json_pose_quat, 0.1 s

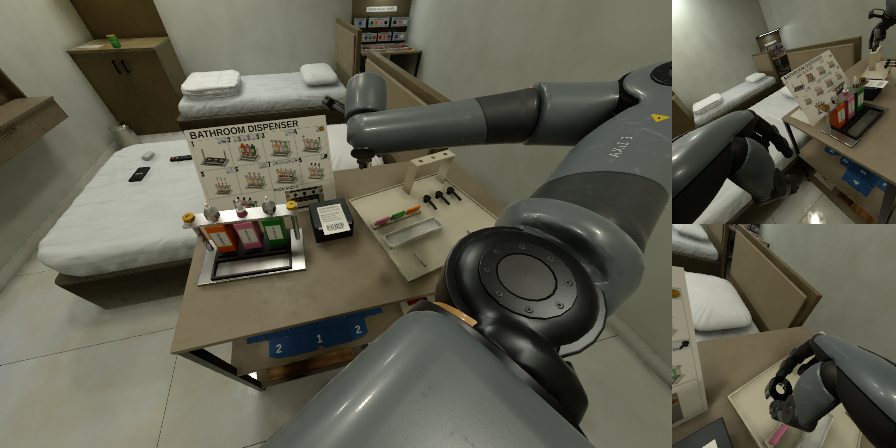R 484 -446 228, 18 3 -98, 18 -98 0, 15, tips 16 25 123, 25 68 124, 6 45 64, -13 42 57. L 617 355 304, -16 -30 -94, -68 72 -12, 12, tips 17 -26 124, 25 -67 125, 6 -44 75, -13 -40 66. Base. Head -38 48. Camera 112 -48 565, 53 -41 -74, -62 -79 0
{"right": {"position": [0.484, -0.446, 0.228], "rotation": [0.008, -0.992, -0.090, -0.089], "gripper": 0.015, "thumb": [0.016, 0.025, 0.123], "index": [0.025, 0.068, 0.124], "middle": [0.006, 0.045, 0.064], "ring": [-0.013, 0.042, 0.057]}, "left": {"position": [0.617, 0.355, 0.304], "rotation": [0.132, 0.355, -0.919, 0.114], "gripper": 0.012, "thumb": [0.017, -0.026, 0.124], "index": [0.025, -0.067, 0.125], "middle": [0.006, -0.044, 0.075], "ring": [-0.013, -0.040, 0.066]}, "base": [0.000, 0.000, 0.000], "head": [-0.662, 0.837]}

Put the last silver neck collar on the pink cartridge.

{"right": {"position": [0.501, -0.391, 0.227], "rotation": [0.014, -0.991, -0.103, -0.087], "gripper": 0.000, "thumb": [0.021, 0.049, 0.115], "index": [0.023, 0.044, 0.116]}, "left": {"index": [0.026, -0.066, 0.125], "middle": [0.006, -0.043, 0.075]}}
